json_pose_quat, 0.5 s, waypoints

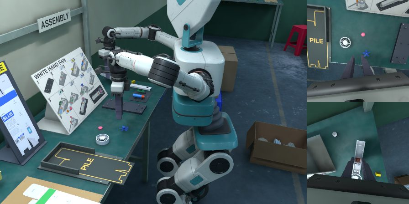R 498 -304 63, 1 0 -100, -65 -76 0, 29. L 379 219 107, 0 0 -100, 0 -100 0, 26. Base. Camera 235 1311 755, 0 -88 -47, -100 -2 4
{"right": {"position": [0.498, -0.304, 0.063], "rotation": [0.001, -0.939, 0.345, -0.003], "gripper": 0.029}, "left": {"position": [0.379, 0.219, 0.107], "rotation": [0.000, -1.000, -0.002, 0.000], "gripper": 0.026}, "base": [0.000, 0.000, 0.000]}

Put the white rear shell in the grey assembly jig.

{"right": {"position": [0.447, -0.221, 0.069], "rotation": [-0.001, -0.695, 0.719, 0.004], "gripper": 0.026}, "left": {"position": [0.380, 0.220, 0.106]}}
